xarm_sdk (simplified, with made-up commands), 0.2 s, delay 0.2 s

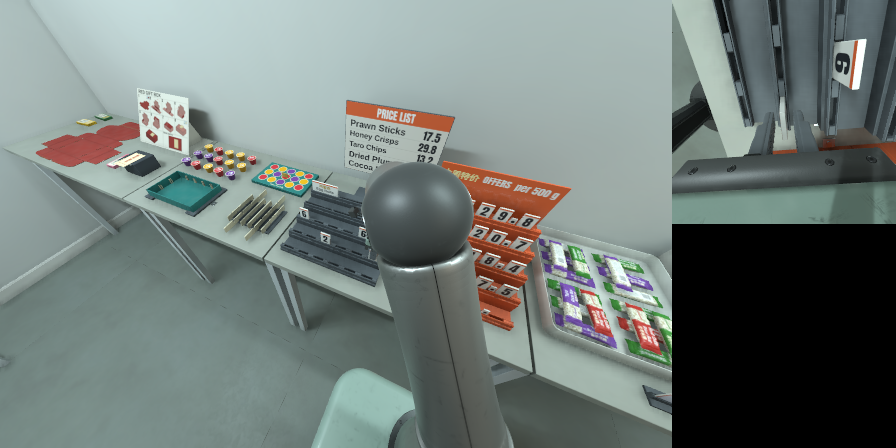R 451 249 82, 0 0 -100, 100 0 0, 22. Base. Camera 5 183 684, 62 29 -73, 42 -91 0
arm.set_servo_cartesian([451.2, 249.1, 81.9, -180.0, -0.1, 90.0])
arm.set_gripper_position(169)
base.move(0.0, 0.0, 0.0)

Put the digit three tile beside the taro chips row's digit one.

arm.set_servo_cartesian([451.2, 249.2, 84.3, -180.0, -0.1, 90.0])
arm.set_gripper_position(0)
base.move(0.0, -0.1, 0.0)
